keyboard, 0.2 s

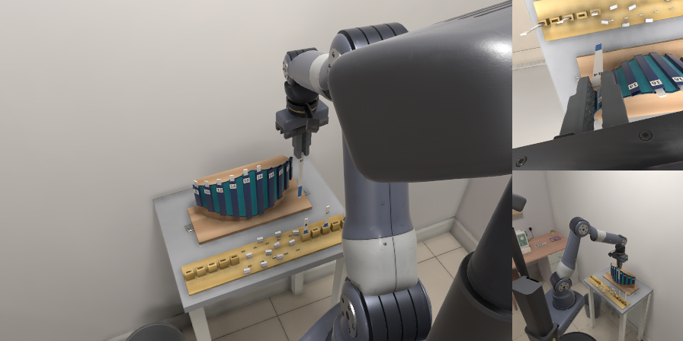R 77 690 797, 1 100 -1, -89 0 -46, 10. Base. Camera 976, -3 68 73, 100 4 0

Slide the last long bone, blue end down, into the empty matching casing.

> a30 r30 w23 q3 x10
